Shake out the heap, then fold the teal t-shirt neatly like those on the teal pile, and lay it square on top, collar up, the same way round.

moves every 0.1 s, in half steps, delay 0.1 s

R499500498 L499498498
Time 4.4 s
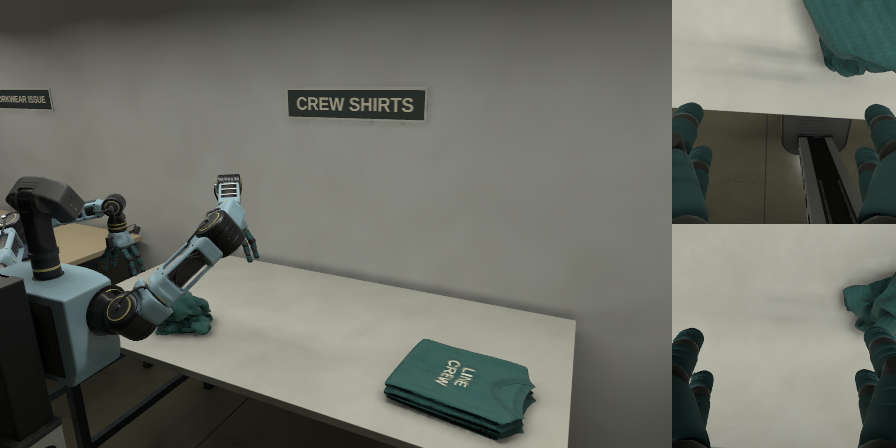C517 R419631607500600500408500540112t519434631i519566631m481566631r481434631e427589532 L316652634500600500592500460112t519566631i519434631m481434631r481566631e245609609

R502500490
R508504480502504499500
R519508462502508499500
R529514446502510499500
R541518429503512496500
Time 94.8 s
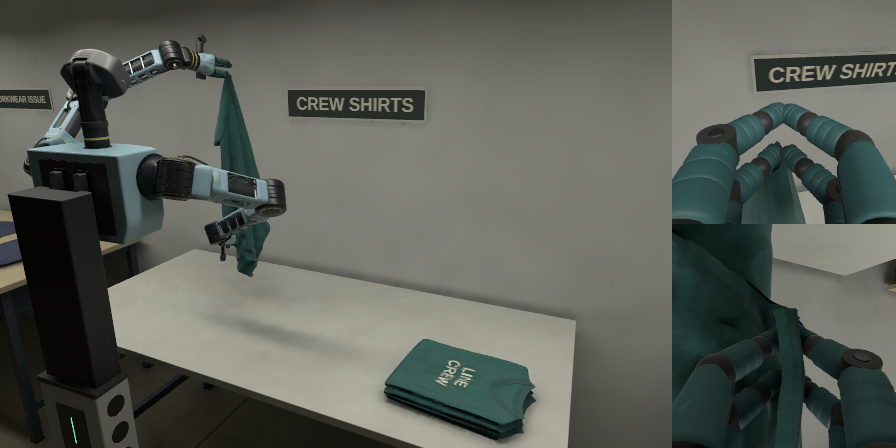C517 R397640680493537593400501492000t518496631i519510633m481508632r481493632e450581587 L405493692560522577579497439000t519504631i519496633m481493633r481505632e302512644

R504430536516478492500 L433508521489490490500
R505426533517476490500e511456504 L431510522486488489500
R506424530517476490500e509454505 L431510522486488489500
R508426525516476488500e511456499 L433510521484488490500
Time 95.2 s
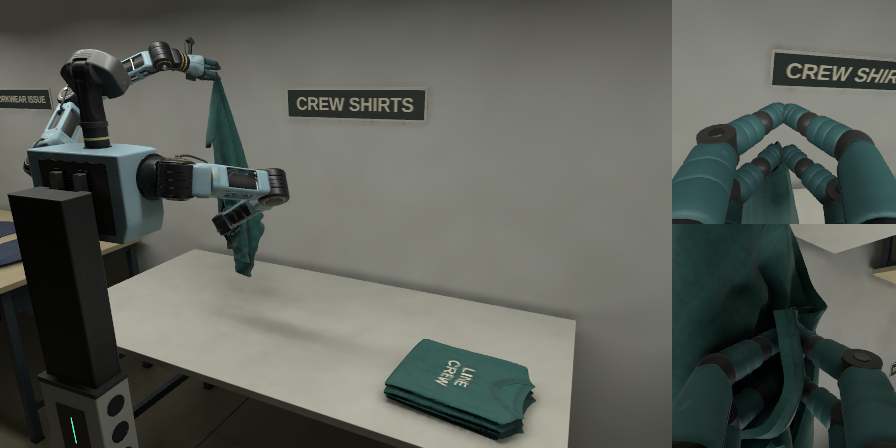C517 R397628686483529594402508480000t518496631i519510633m481508632r481493632e452573588 L394494696557524579582487444000t519504631i519496633m481493633r481505632e294514647

R508428521514478487500 L434512521486488489500
R506430517513478485500 L437512521486488489500
R508430516513478485500 L437514521486488489500
R509432514512478483500 L440514522484488490500
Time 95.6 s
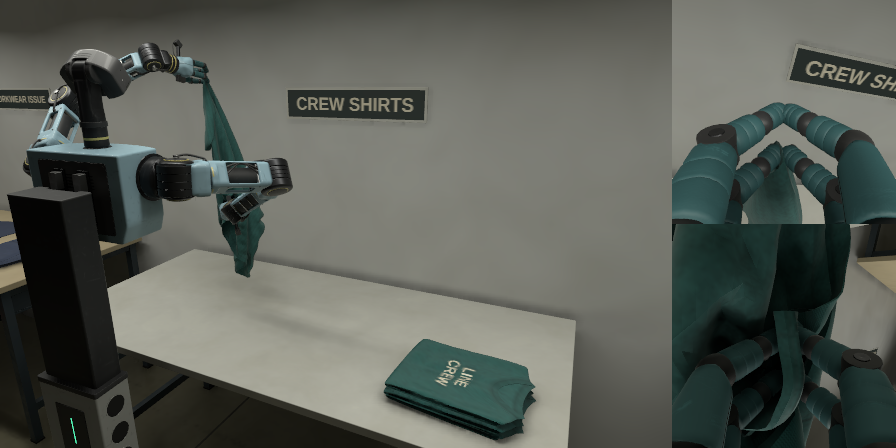C517 R399616690471523593407518467000t518496631i519510633m481508632r481494632e455566587 L382497699553526581585477452000t519504631i519496633m481493633r481505632e286516648

R512436512509480482500r500538470 L443514521484488490500
R514438506508480480500e511462486 L447514519487488491500
R514440502508482480500e511466486 L451514515487488491500
R515442499507482479500e510472484 L456514515486488489500
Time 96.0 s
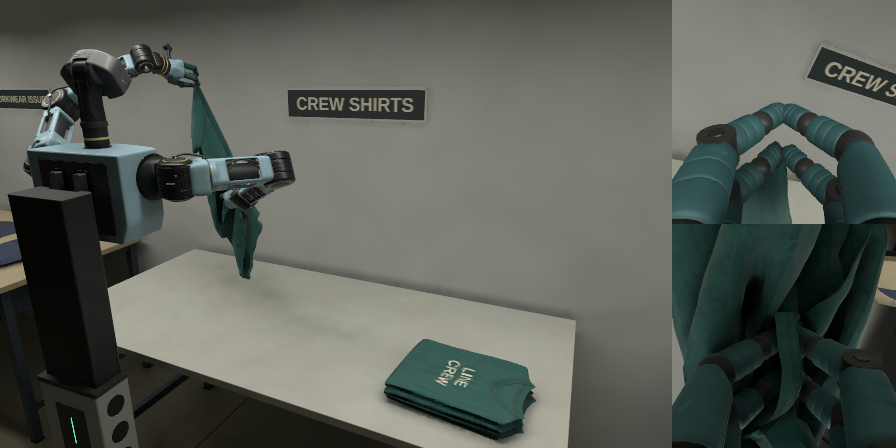C517 R401605692462521590415530457000t518496631i519510633m481508632r481494631e457560584 L373500704549530582586468460000t519504631i519496633m481493633r481505632e279519649

R518442500507484477500 L460516513486488489500
R521446499506484475500 L464516513486488489500
R523448498504486476500 L464518513486488489500
R526450494503486474500 L466518512485488487500
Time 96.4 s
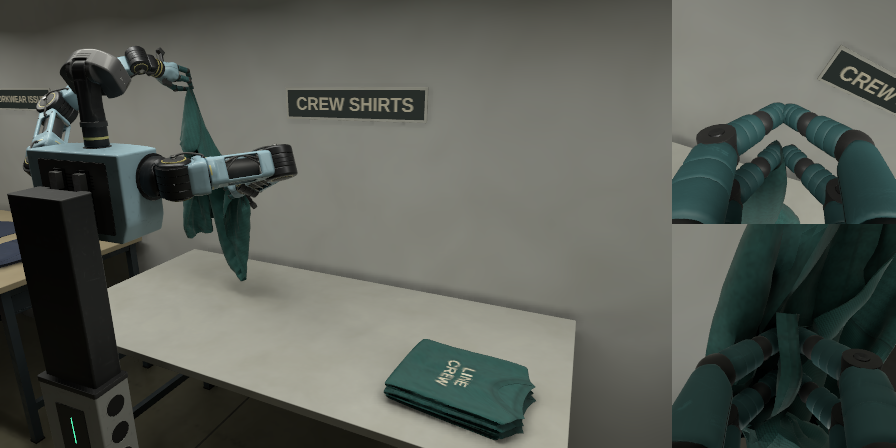C517 R404596693456523587424543451000t518496631i519510633m481508632r481494631e459555581 L366503706546534582586459469000t519504631i519496633m481493633r481505632e275521650

R528450493503488474500 L466518512487488486500
R531452490502490472500 L468518511487488486500
R532452489500492473500 L468520511487488486500
R534454488500494471500 L468520511485488487500
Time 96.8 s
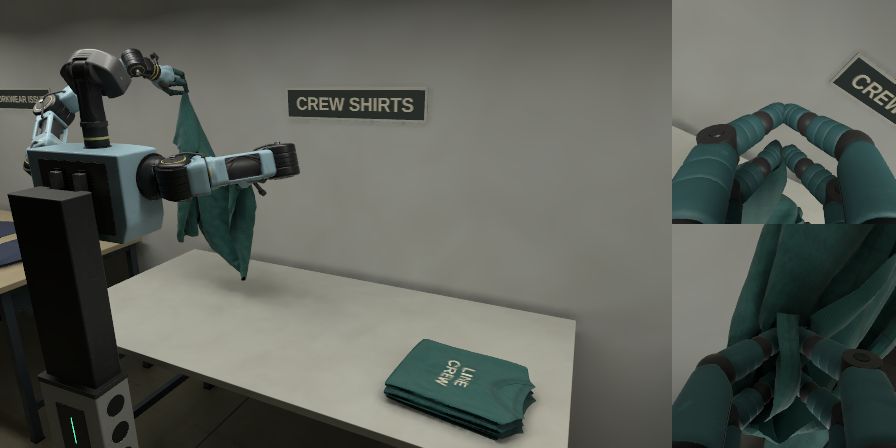C517 R410587692455529584436555447000t518496631i519510633m481508632r481494631e461553576 L360506709543537582584450479000t519504631i519496633m481493633r481505632e271523650

R539456488500494471500 L469522513485488487500
R543456488499496470500 L469522513487488486500
R545456487497498470500 L470524512487488486500
R549456485497500470500 L470524512487488486500
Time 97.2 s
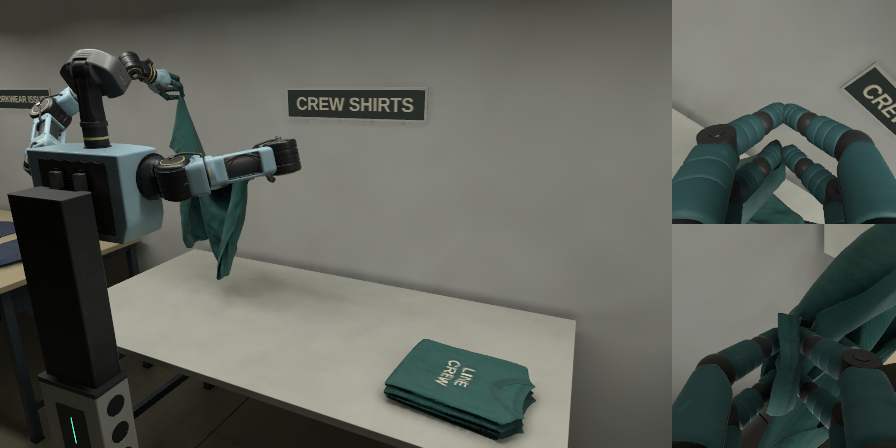C517 R417580690458537583448565444000t518496631i519510633m481508632r481494631e462549572 L355510712540540582581442489000t519504631i519496633m481493633r481505632e268525650

R551454482497502470500 L472524511487488486500
R555454480497504470500 L472524511487488486500
R559454480495506471500 L475524512487488486500
R561454479496508473500 L475526512486488485500
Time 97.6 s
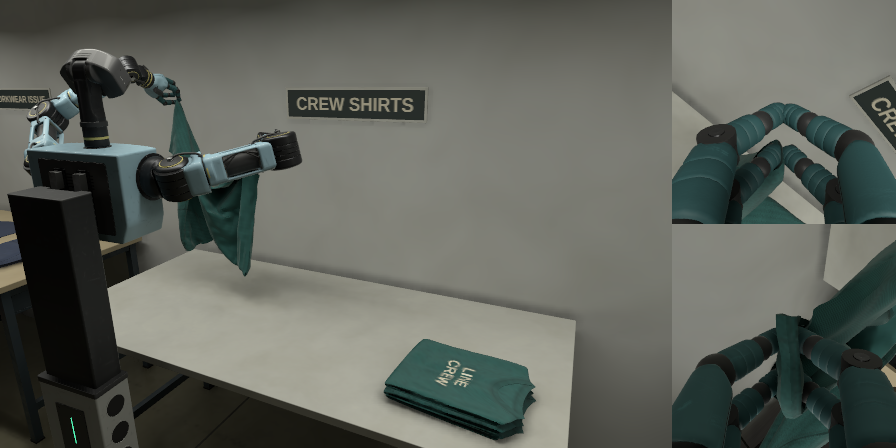C517 R427573688466546582459572444000t518496631i519510633m481508632r481494631e463544568 L350515714538543582576435499000t519504631i519496633m481493633r481505632e265528651

R564452476496510473500 L477528511486488485500
R565452473496512473500 L477528511487488486500
R567450472495514471500 L478528510487488486500e490508498
R569448469493516472500e496472478 L480528510485488487500
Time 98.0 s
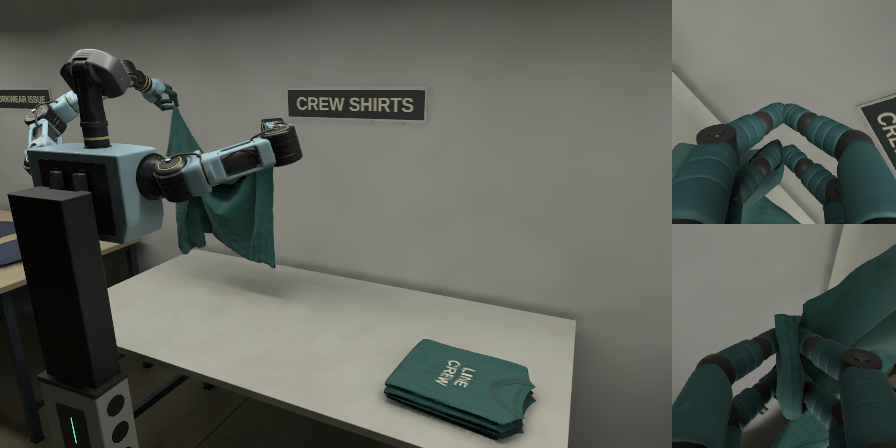C517 R438565684479552583468576444000t518496631i519509632m481508632r481494631e464540563 L346520717536547581569429510000t519504631i519496633m481493633r481505632e263531651

R570446466494516474500e496472478 L483528510487488486500
R573444463495518476500 L485530510487490486500
R574444460495520476500 L486532509487490486500
R575442457495522476500 L486532509487488486500
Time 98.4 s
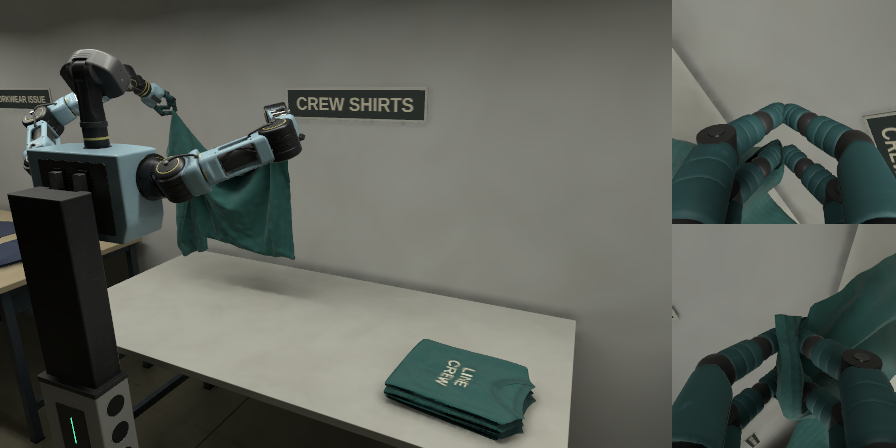C517 R452556679496557582474579444000t518496631i519509632m481508632r481494631e463536558 L343526719535550579562425521000t519504631i519496633m481493633r481505632e261532650

R575442453495522476500 L489532510487488486500
R575440448496524478500 L491534509487488486500
R574440447497526479500e495482476 L495534507487488486500
R568442447498526481500e495482476 L495530504487490486500
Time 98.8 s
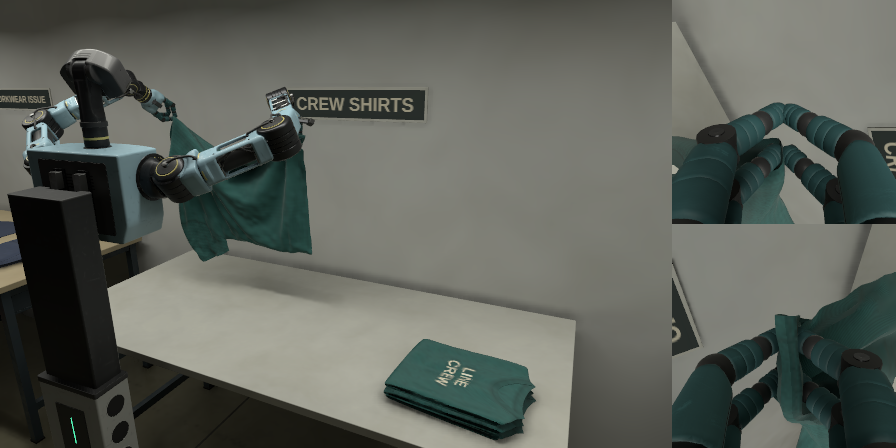C517 R465546671515558580478581445000t518496631i519509632m481508632r481494631e463534553 L342532721534554577554422531000t519504631i519496633m481493633r481505632e260535651

R558448450497524484500 L495528504488490488500
R544458459497520488500 L497522504491492491500
R531470467498514492500 L499516503493494495500
R517482481500508496500
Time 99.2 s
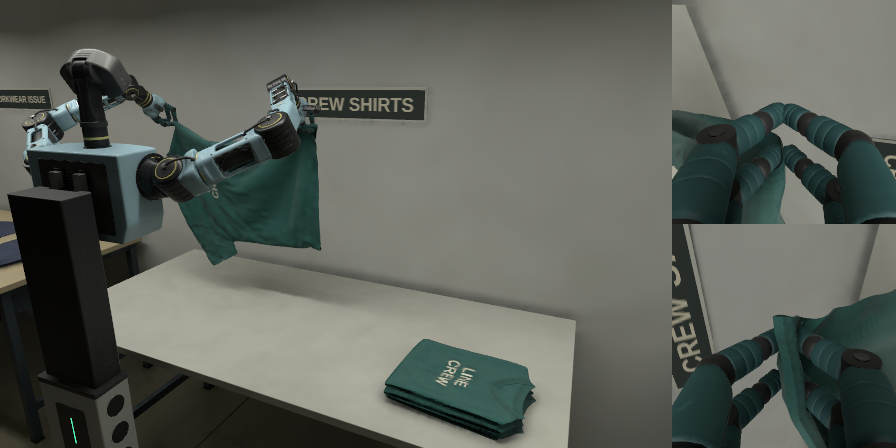C517 R476538663530558576478582447000t518496631i519509632m481508632r481494631e463532549 L342537722533557576547421539000t519504631i519496633m481493633r481504632e259536651

hold
R502496495499502498500 L498500496499500498500
R498498496
hold
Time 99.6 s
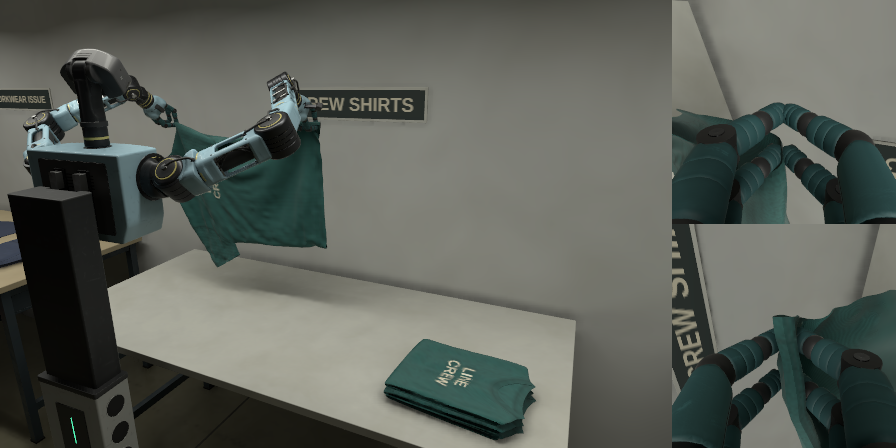C517 R478536662533557575478582447000t518496631i519509632m481508632r481494631e463532548 L342538723533558575546421540000t519504631i519496633m481493633r481505632e260537652

hold
L496498497
hold
hold
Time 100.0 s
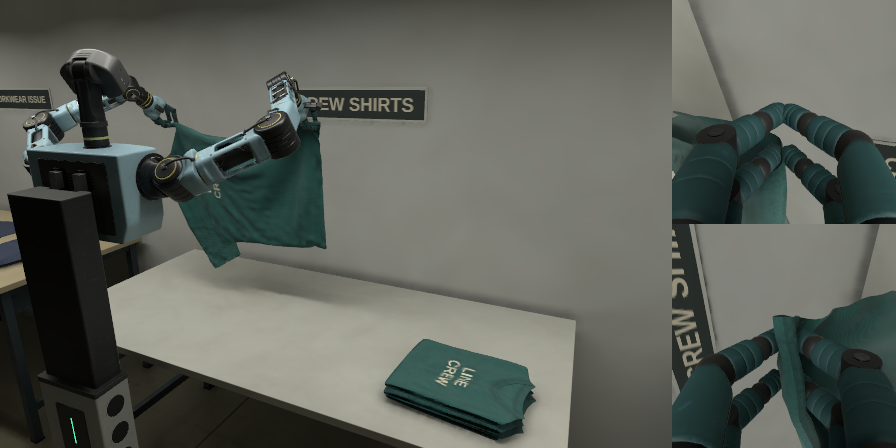C517 R478536662533557575478582447000t518496631i519509632m481508632r481494631e463532548 L342538722533557575546421540000t519504631i519496633m481493633r481504632e260537652

hold
hold
hold
hold
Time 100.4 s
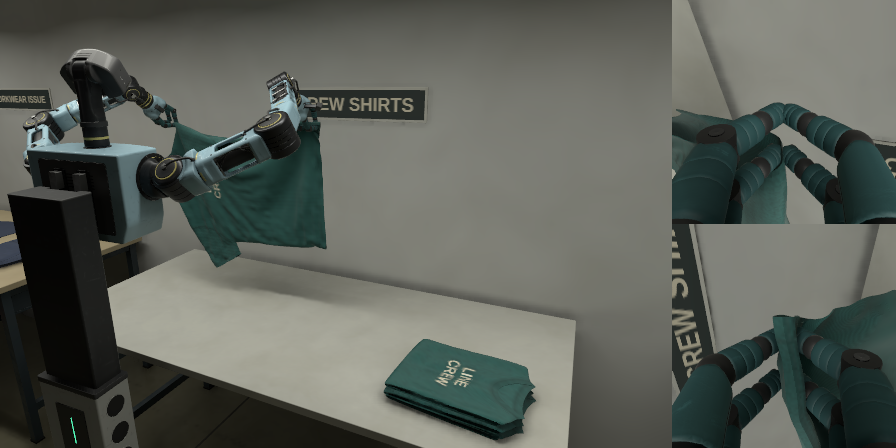C517 R478536662533557575478582447000t518496631i519509632m481508632r481494631e463532548 L342538722533557575546421540000t519504631i519496633m481493633r481504632e260537652

L498498496
L501498497
hold
hold
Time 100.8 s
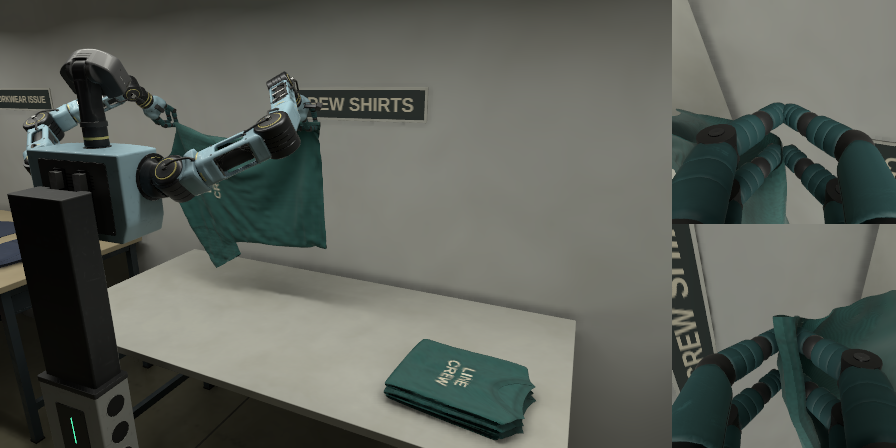C517 R478536662533557575478582447000t518496631i519509632m481508632r481494631e463532548 L342537722533557575546421540000t519504631i519496633m481493633r481504632e260537652

hold
hold
hold
hold
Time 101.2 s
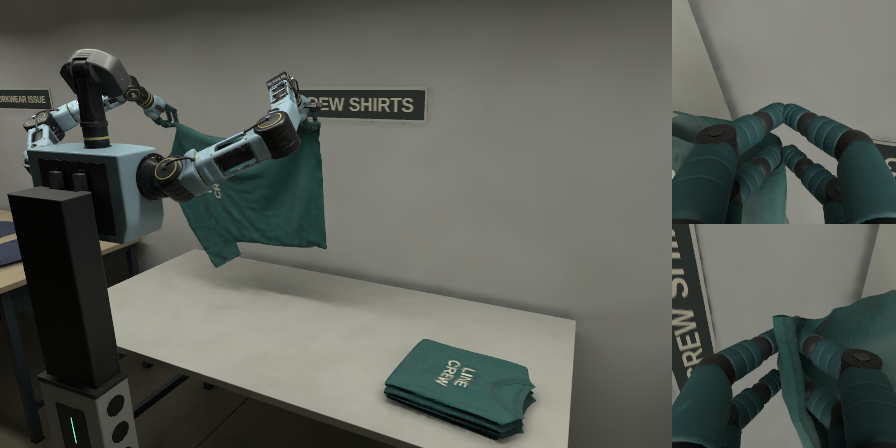C517 R478536662533557575478582447000t518496631i519509632m481508632r481494631e463532548 L342537723533557575546421540000t519504631i519496633m481493633r481504632e260537652

hold
hold
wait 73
B500499500
B501493500
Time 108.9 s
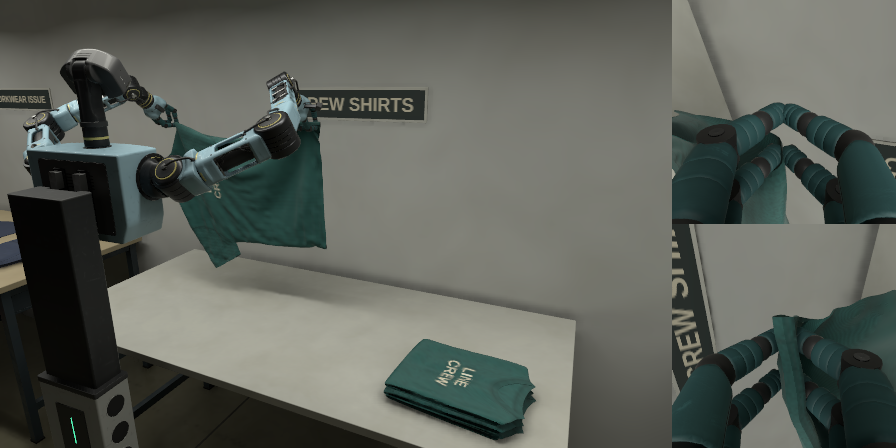C517 R478536662533557575478582447000t518496632i519509632m481508632r481494631e463532548 L342537723533557575546421540000t519504631i519496633m481493633r481504632e260537652

L498498496 B502482500
B503469500
B504458499
B505450499
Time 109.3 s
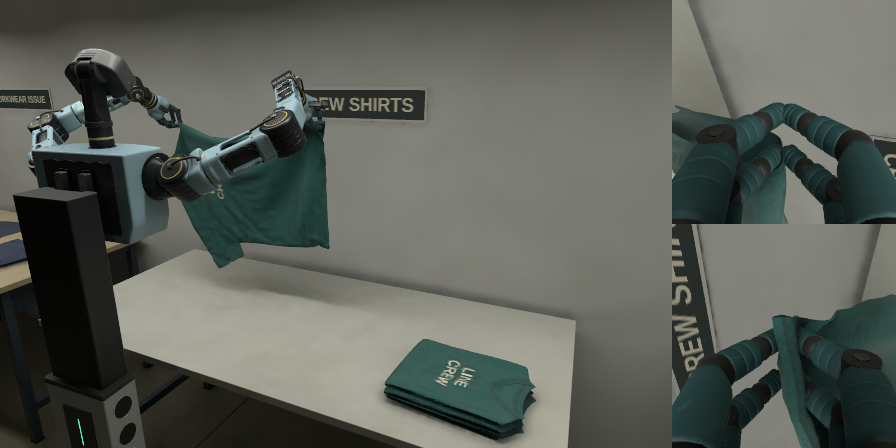C517 R484536660534557575479582447000t518496632i519509632m481508632r481494631e469532546 L348538721534557575545421541000t519504631i519496633m481493633r481504632e267537650

B505445499
B505444499
B505445499
B505450500
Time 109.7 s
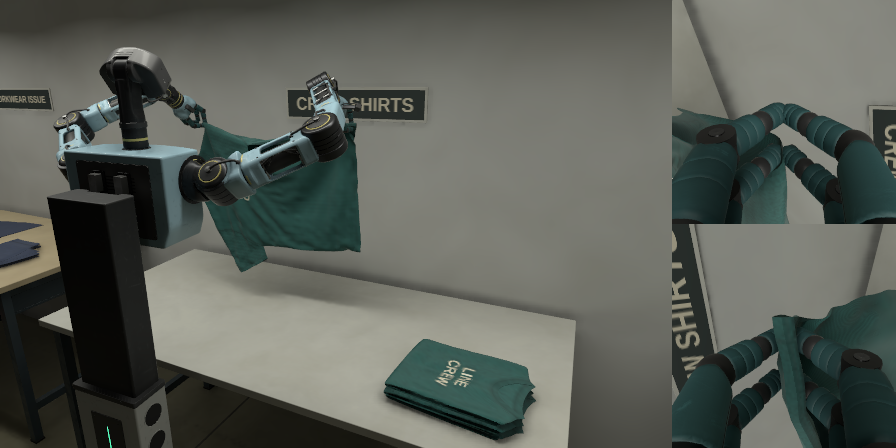C517 R510537651533557575477582447000t518496632i519509632m481508632r481494631e491532539 L375537712533557575546421540000t519504631i519496633m481493633r481504632e288537643

B504457500
B503467500
B502479500
B501491500
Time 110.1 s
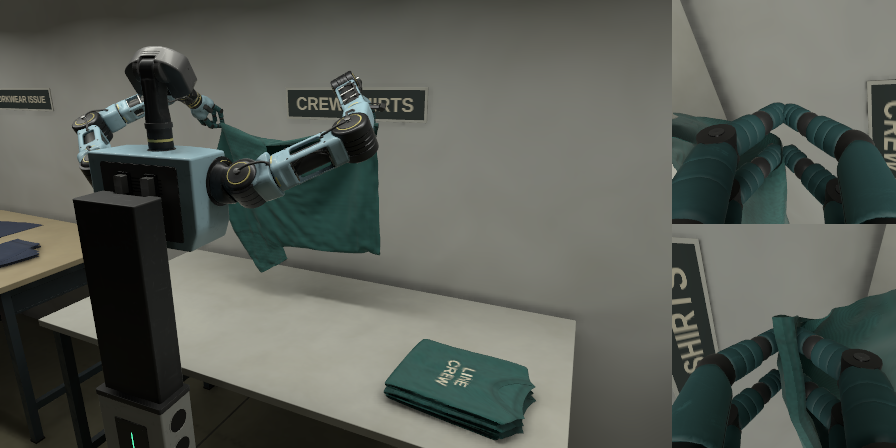C517 R525537646533557575477582447000t518496632i519509632m481508632r481494631e508531533 L389537707533557575546421540000t519504631i519496633m481493633r481504632e306537637

L485500501
hold
hold
hold
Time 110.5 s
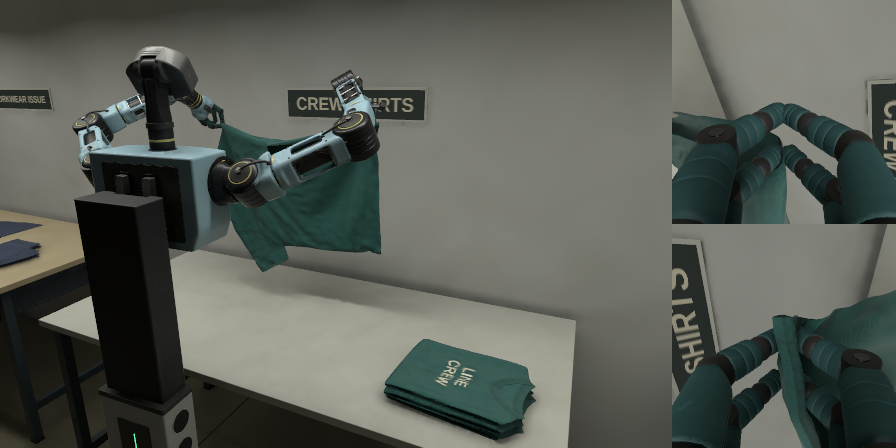C517 R525536646534557575478582447000t518496632i519509632m481508632r481494631e511531532 L389538707534557575546421540000t519504631i519496633m481493633r481504632e307537636

hold
hold
hold
hold
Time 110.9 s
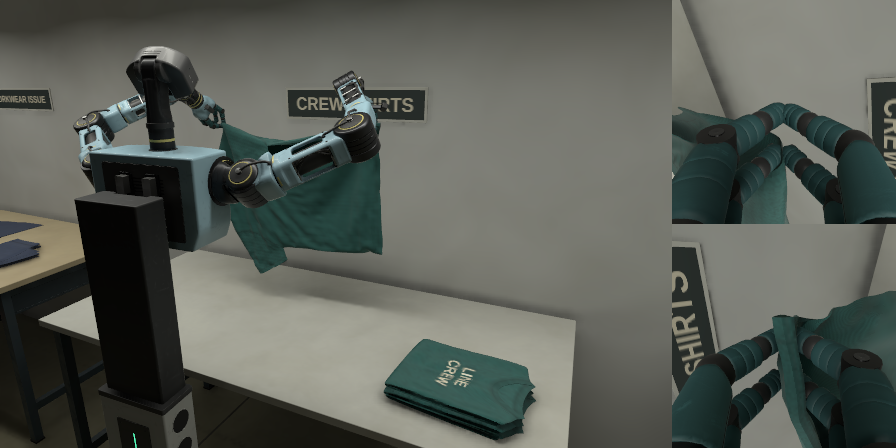C517 R527537645533557575478582447000t518496632i519509632m481508632r481494631e511532532 L391537706533557575546421540000t519504631i519496633m481493633r481504632e308537636

hold
hold
hold
hold
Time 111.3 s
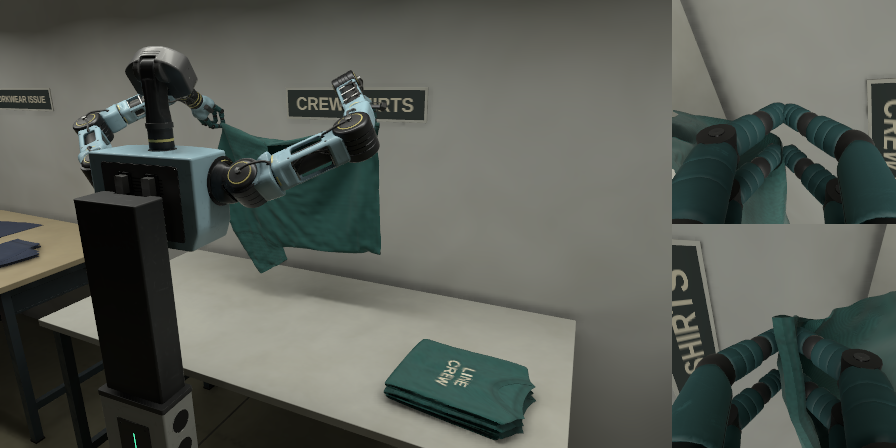C517 R526536645534557575478582447000t518496632i519509632m481508632r481494631e511532532 L390537707534557575546421540000t519504631i519496633m481493633r481504632e308537636

hold
hold
hold
L496500497
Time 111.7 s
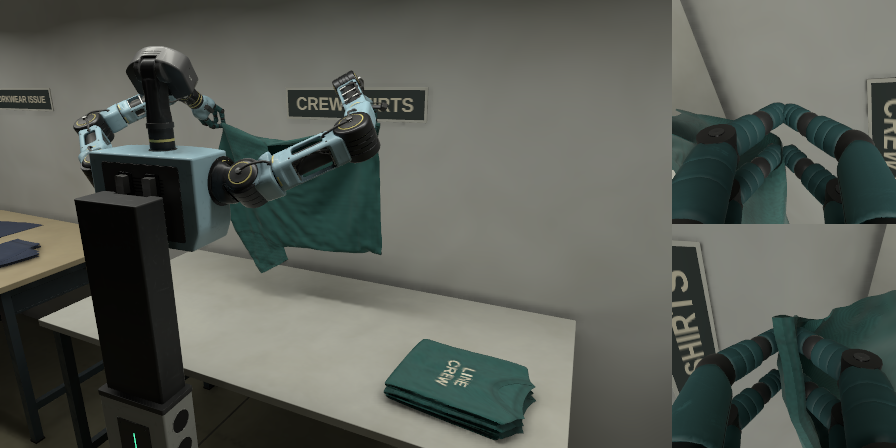C517 R526537645533557575478582447000t518496632i519509632m481508632r481494631e511532532 L391537707534557575546421540000t519504631i519496633m481493633r481504632e308537636

R496508497e499508503 L496508497e503510501
R498522496e500524504 L496524497e503524501
R498542496e499542503 L498542496e503542501
R499556498e501554502 L499556498e501554502
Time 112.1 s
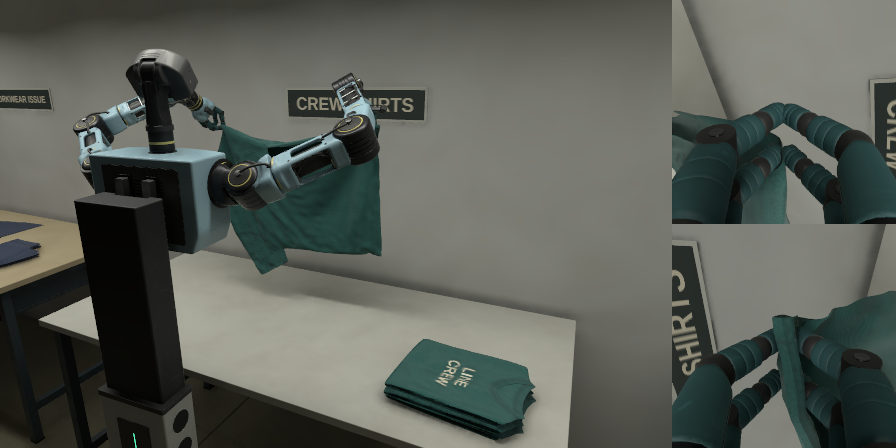C517 R526539645534557575478582447000t518496632i519509632m481508632r481494631e511533532 L390540707534557575546421540000t519504631i519496633m481493633r481504632e308538636

R499562498e501556502 L499562498e501558502
R498560496e501556502 L497558499e501556502
R496554497e501554502 L496554497e501554502
R496548495e500550504 L497548495e503552501
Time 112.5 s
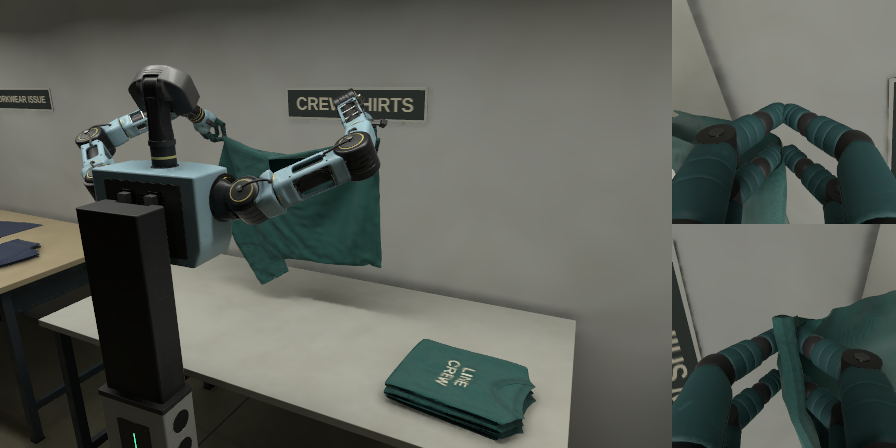C517 R526550645534557575478582447000t518496632i519509632m481508632r481494631e511543532 L390551707534557575546421540000t519504631i519496633m481493633r481504632e307548636

R498550496e500550504 L497550495e503552501
R498550496e499550503 L498550496e503552501
R499544498e498548505 L499544498e505550502
R498528496e496538506 L499528498e507538501
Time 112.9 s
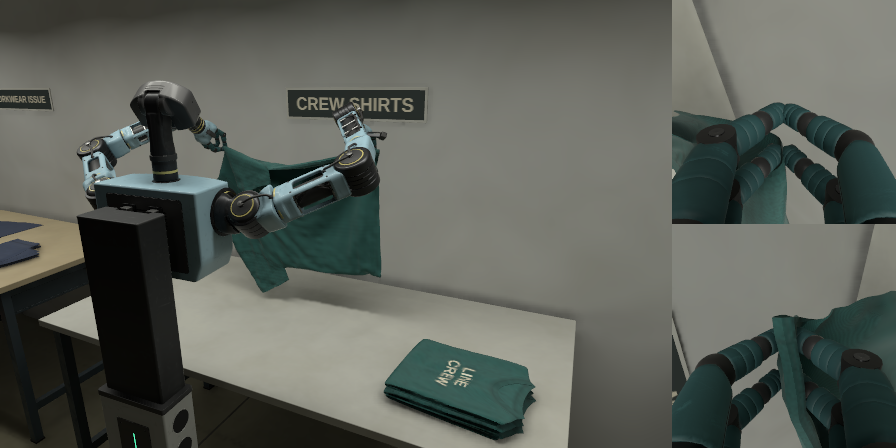C517 R526559645534557575478582447000t518496632i519509632m481508632r481494631e511552532 L390560707534557575546421540000t519504631i519496633m481493633r481504632e307557636

hold
hold
hold
hold
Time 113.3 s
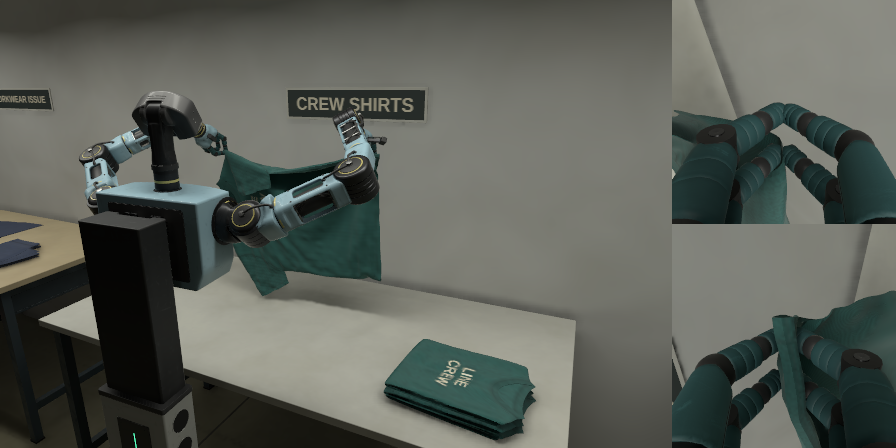C517 R526561645533557575478582447000t518496632i519509632m481508632r481494631e510557532 L390562707534557575546421540000t519504631i519496633m481493633r481504632e308562636

hold
hold
hold
hold
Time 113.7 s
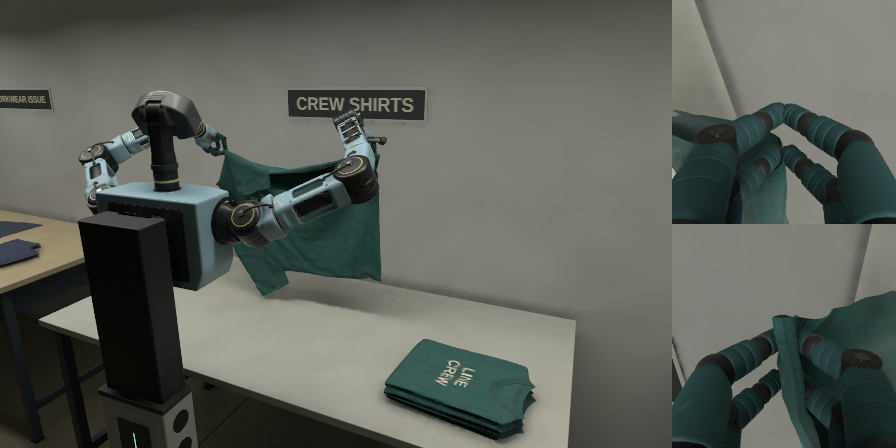C517 R526561645533557575478582447000t518496632i519509632m481508632r481494631e510557532 L390562707534557575546421540000t519504631i519496633m481493633r481504632e308562636

hold
hold
hold
hold
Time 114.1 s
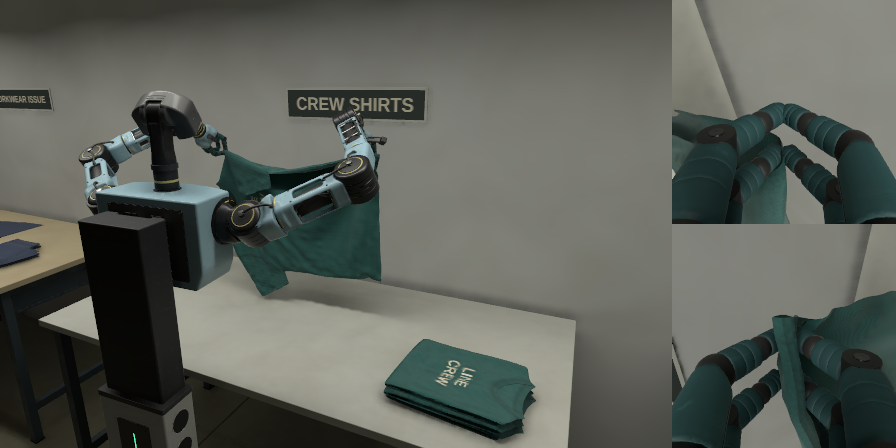C517 R526561645533557575478582447000t518496632i519509632m481508632r481494631e510557532 L390562707534557575546421540000t519504631i519496633m481493633r481504632e308562636

R500498504502500499500 L500500504502500499500
R503500512504500498500 L504500513503500496500
R509500522507500497500 L509500527506498495500
R515500531509500496500 L513500536507498492500
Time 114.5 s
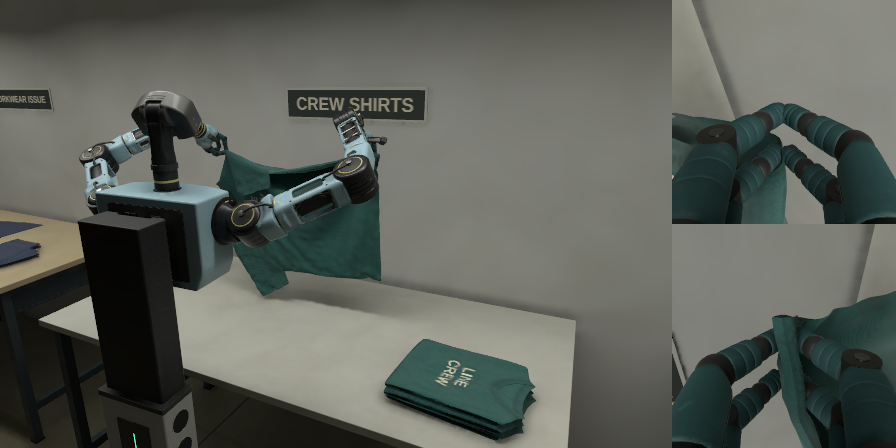C517 R526561647534556575478583448000t518496632i519509632m481508632r481494631e510557533 L391562708534556575545420539000t519504631i519496633m481493633r481504632e308562636

R519500540513500494500 L517500545510498489500
R522500545514500493500 L519500553512498488500
R522500550517500494500 L521500557514496487500
R522500550517500494500 L522498558514496487500
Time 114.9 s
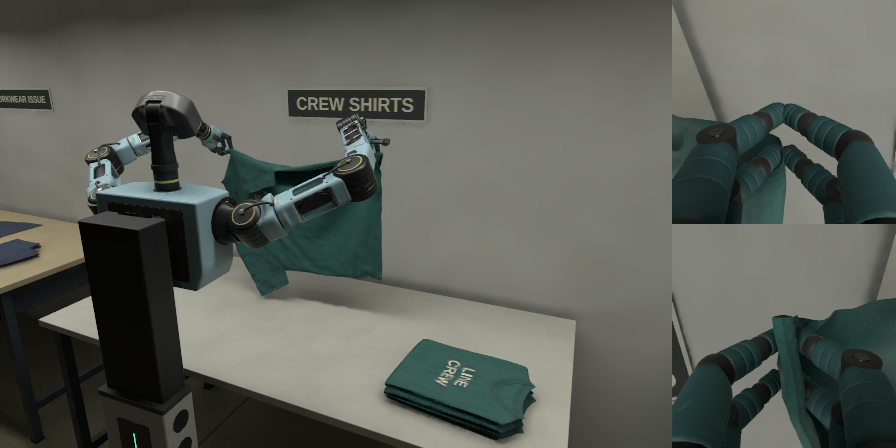C517 R530562654535550579481587454000t518496632i519509632m481508632r481494631e510557536 L394563717536550579540415536000t519504631i519496633m481493633r481504632e311563638

R522500550517500494500 L521500557514496487500
R523500549516500492500e494496538 L521498557514498487500
R523500549516500492500 L521500557514498487500
R523500549516500492500 L522498558514496487500
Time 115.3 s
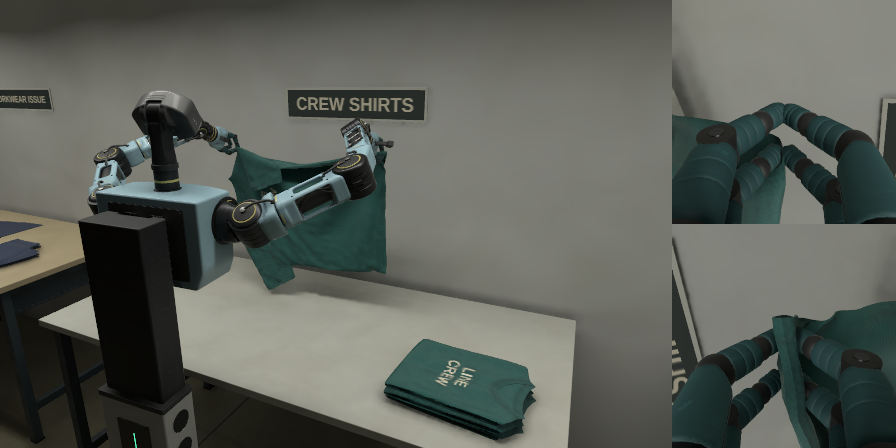C517 R534562663537542583483591461000t518496632i519509632m481508632r481494631e510557542 L398563726538543582534411531000t519504631i519496633m481493633r481504632e317565641

R522502550517500494500 L522500558514496487500
R522502550517500494500 L522500558514496487500
R523500549517500494500 L522500558514498487500
R523500549516500492500 L521500557514498487500
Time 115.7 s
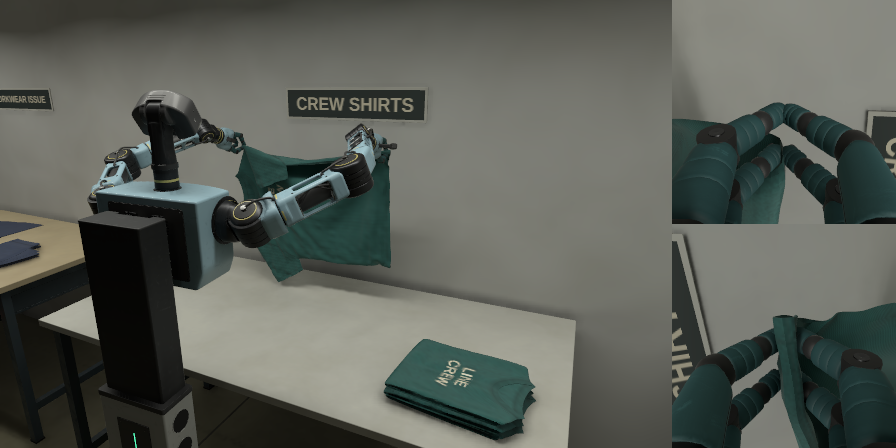C517 R539562673538532587487595471000t518496631i519509632m481508632r481494631e508557549 L402563739539533586526406524000t519504631i519496633m481493633r481504632e323566644

R522500545514500493500 L519498553514496487500
R516500539513502494500 L515498546512496488500r500461468
R514498529511502495500 L512498534509498491500
R510498520 L509498522508498494500
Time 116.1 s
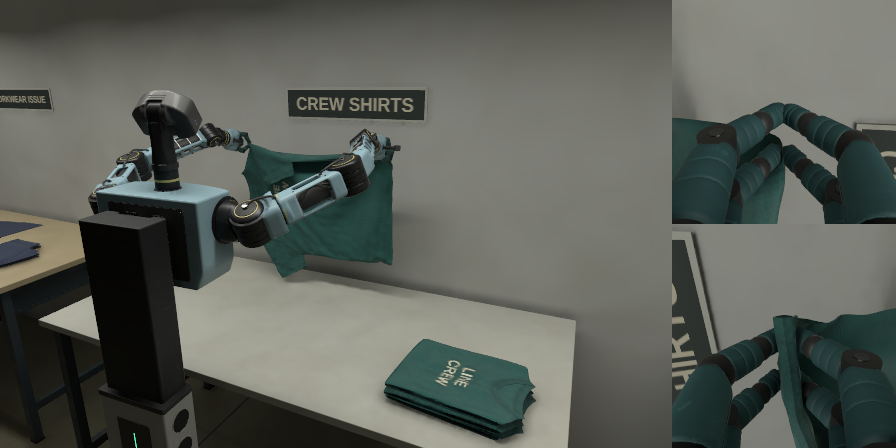C517 R542563681539525589490597477000t518496631i519509632m481508632r481494631e506559556 L406563748540525588520404519000t519504631i519495633m481493633r481504632e332568645

R503498510505500497500 L503498512
hold
R496498497
hold
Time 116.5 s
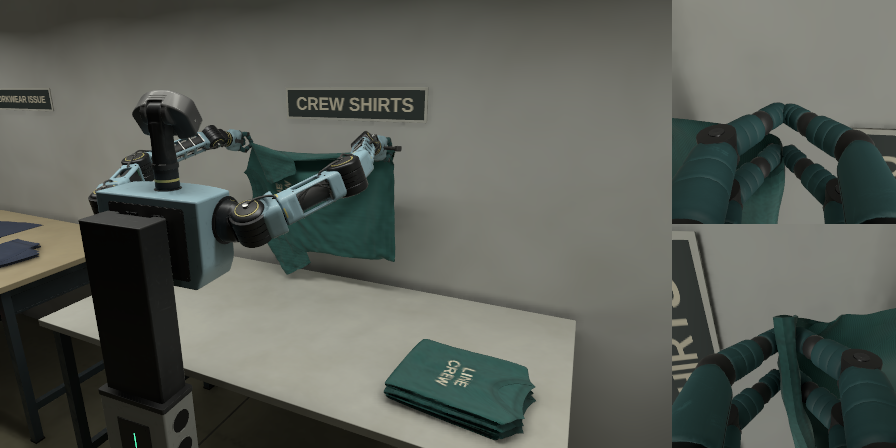C517 R544562684540521589492598481000t518496631i519509632m481508632r481494631e505560559 L407563751540521589517403516000t519504631i519495633m481493633r481504632e335569646

R498498496
hold
hold
hold
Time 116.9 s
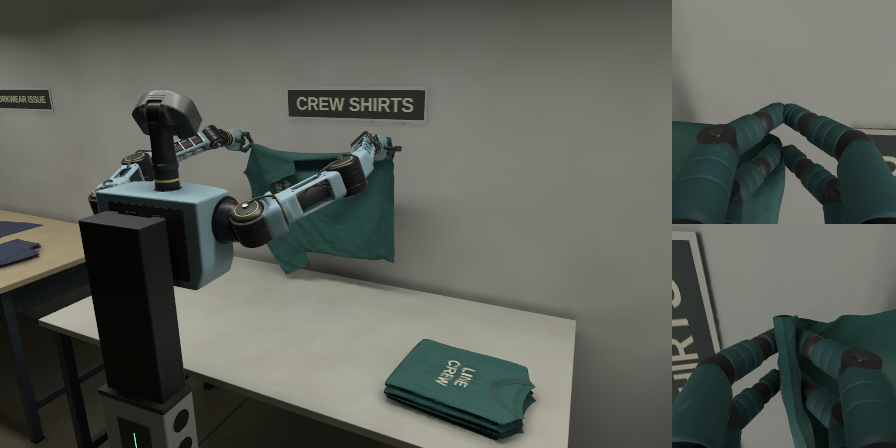C517 R544562684540521589492598481000t518496631i519509632m481508632r481494631e505560560 L407562751539521589517403515000t519504631i519495633m481493633r481504632e335569646

hold
hold
hold
R497498495
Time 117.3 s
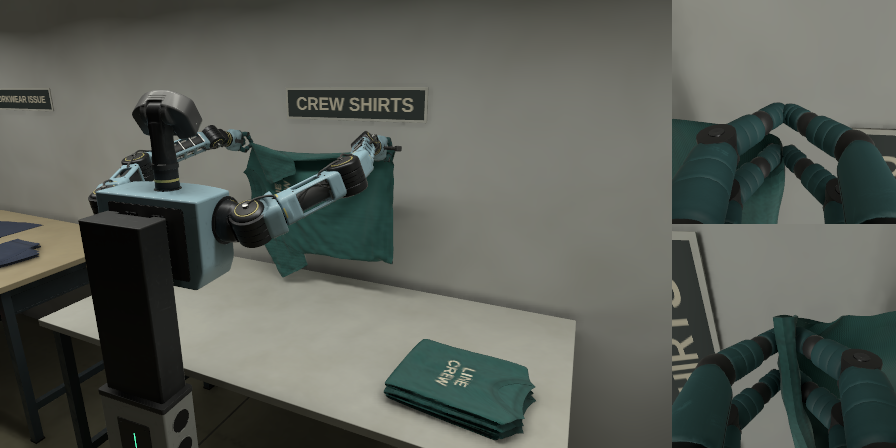C517 R544562684540521589492598481000t518496631i519509632m481508632r481494631e505560560 L407562751539521589517403515000t519504631i519495633m481492633r481504632e335569646

hold
R496496495
R496498495
R496498495
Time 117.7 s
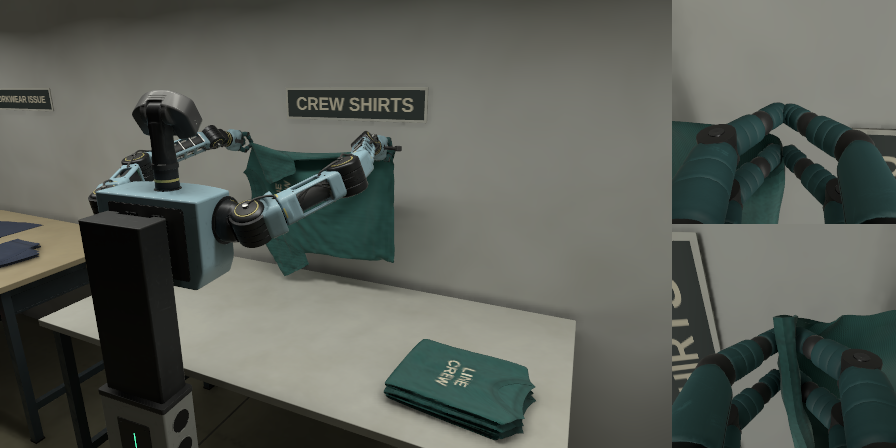C517 R544562684540521589492598481000t518496631i519509632m481508632r481494631e505560559 L407562751539521589517403515000t519504631i519495633m481493633r481504632e335569646

hold
hold
hold
hold
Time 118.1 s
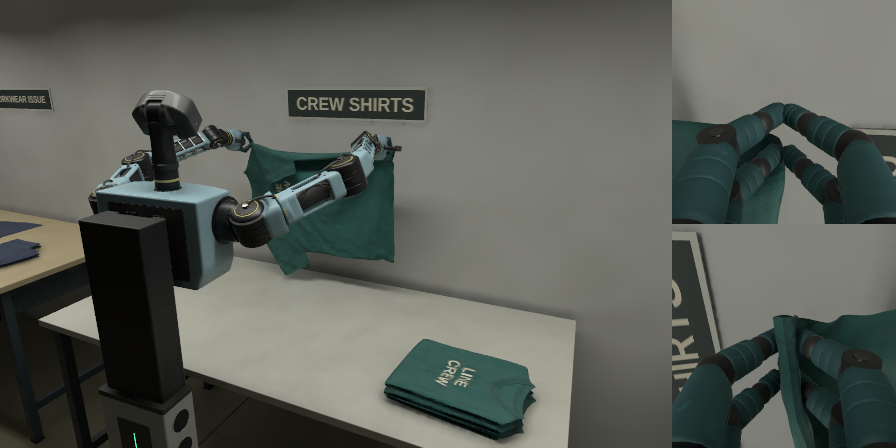C517 R544562684540521589492598481000t518496631i519509632m481508632r481494631e505560559 L407562751539521589517403515000t519504631i519495633m481493633r481504632e335569646

hold
hold
hold
hold
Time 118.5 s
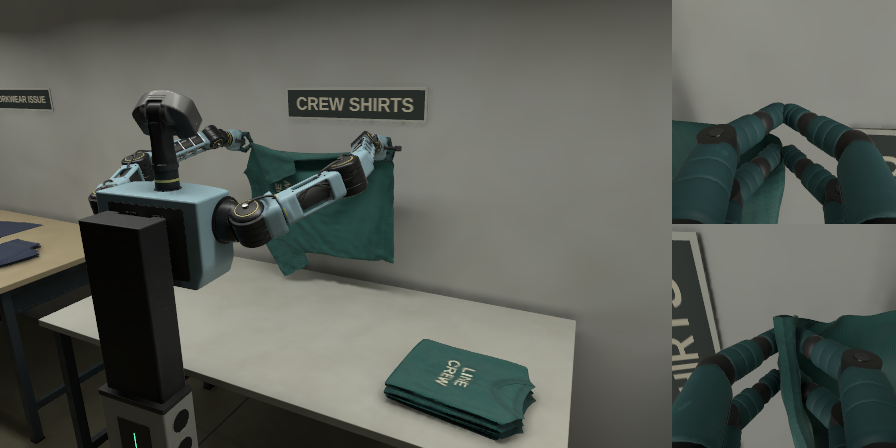C517 R544562684540521589492598481000t518496631i519509632m481508632r481494631e505560559 L407562751539521589517403515000t519504631i519495633m481493633r481504632e335569646

hold
hold
hold
hold
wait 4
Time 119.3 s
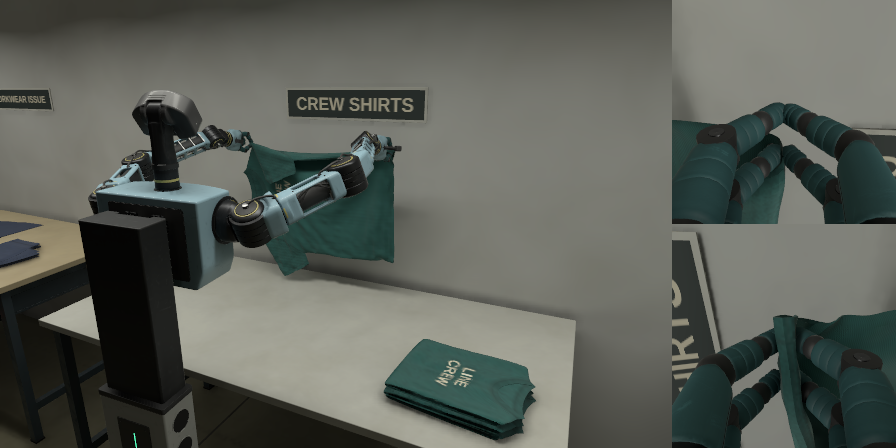C517 R544562684540521589492598481000t518496631i519509632m481508632r481494631e505560559 L407562751539521589517403515000t519504631i519495633m481493633r481504632e335569646

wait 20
R495504489498500501500 L496506491497500499500
R492512484495500504500 L492512484494500501500
R487524473492500506500 L487524473490500503500
R483532466487500506500 L483532466487500504500e472498498
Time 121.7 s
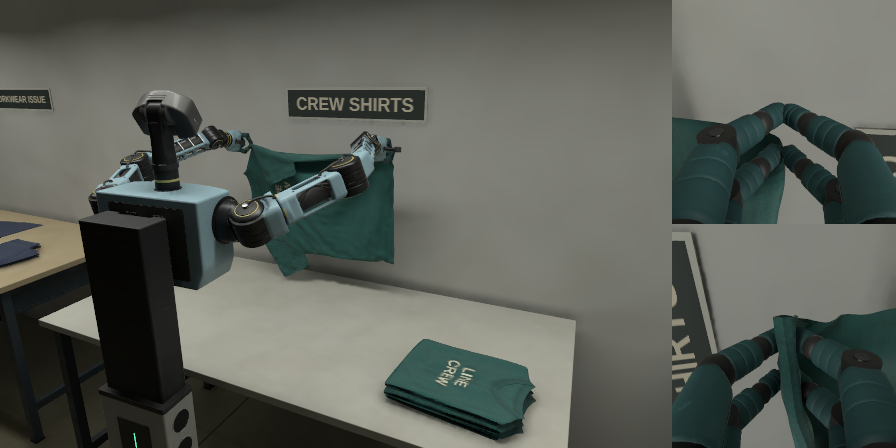C517 R543564683539523589490597479000t518496631i519509632m481508632r481494631e506560558 L407564750539523589517403518000t519504631i519495633m481493633r481504632e334569646

R477542458484500508500 L479542457481500507500
R477548453480500510500 L477548453479500508500
R476552450479500512500e509498469 L476554450478498509500
R476554450477500511500 L477556449476498509500
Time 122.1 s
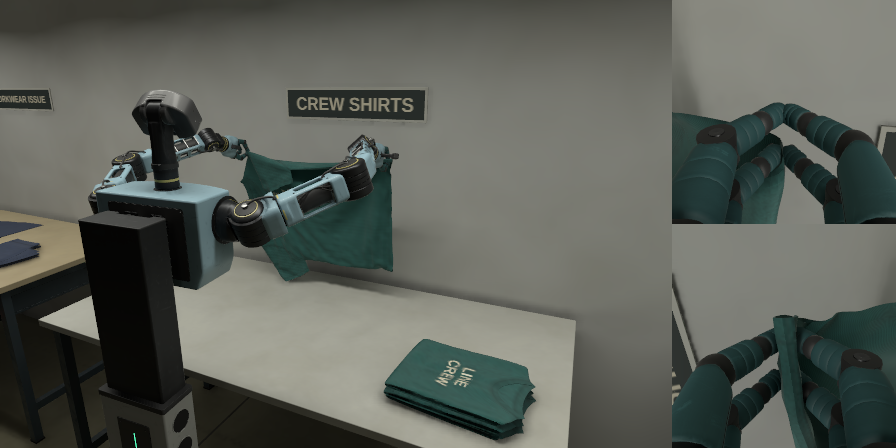C517 R540572676538533586486594470000t518496631i519509632m481508632r481494631e508561553 L404572743538533586521406527000t519504631i519495633m481493633r481504632e327569645

R474554450477500511500 L477556449475500508500
R476556450477500511500 L477554449475500508500
R476554450479500512500 L476554450475500508500
R476554450477500513500 L476554450476500509500
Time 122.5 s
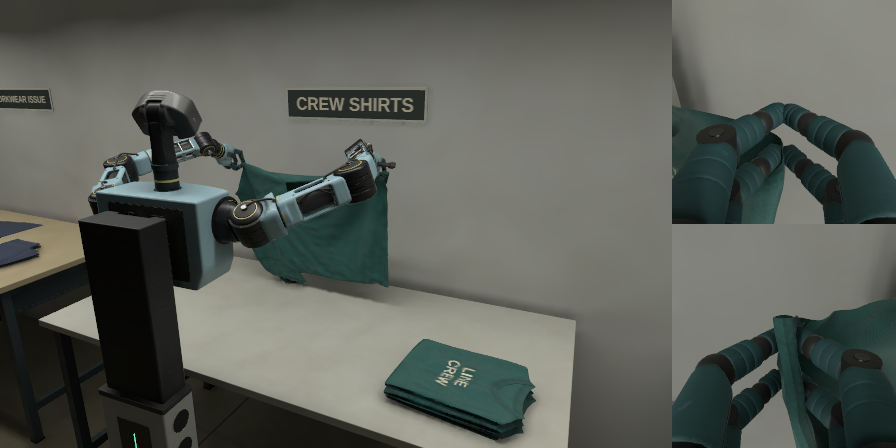C517 R536582667536547581480588458000t518496631i519509632m481508632r481494631e510561546 L400582735536547581525412540000t519504631i519495633m481493633r481504632e321571644

R476554450477500511500 L477554449476500509500m500543466
R476554450477500511500 L477554449476500509500
R476554450477500511500 L476554450475498508500
R476554450477502513500 L476554450475498508500
